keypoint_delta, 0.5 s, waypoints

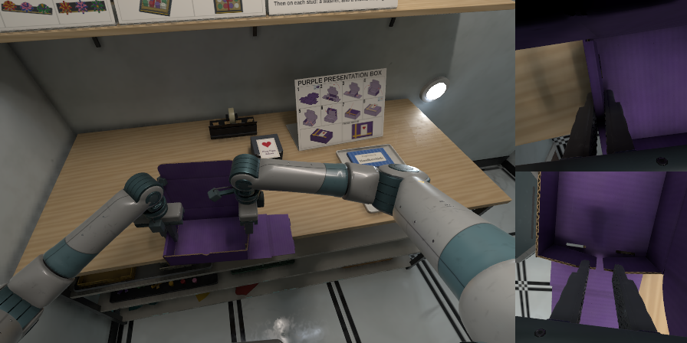R -28 698 381, 0 100 2, -9 -2 100, 31. L -277 745 361, 0 100 0, 100 0 8, 10. Base. Camera 1577, 0 76 65, 100 0 0

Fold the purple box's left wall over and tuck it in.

R500509501501499493500500502 L499514501497500498506500499 B500500500
